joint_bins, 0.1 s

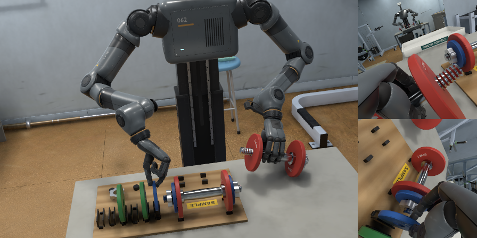R joints 13 46 -25 109 48 -59 -52, 584 -239 967, 42 -27 -87, 25 95 -17, 0, tips 16 35 123, 24 55 125, 6 44 64, -13 42 57. L joints -10 44 -40 120 -13 -41 75, 469 147 925, 21 -30 -93, -98 -9 -19, 7, tips 16 -34 122, 24 -57 124, 6 -58 123, -14 -64 121. Torso joints 798. Base. Camera 1741 -213 1775, -89 5 -46, 11 99 -9

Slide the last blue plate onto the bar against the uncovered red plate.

119 132 131 142 123 125 137 0 128 128 128 128 128 128 128 128 128 128 128 128 128 128 128 128 128 128 128 0 128 128 128 128 128 128 128 128 128 128 128 128 128 128 128 128
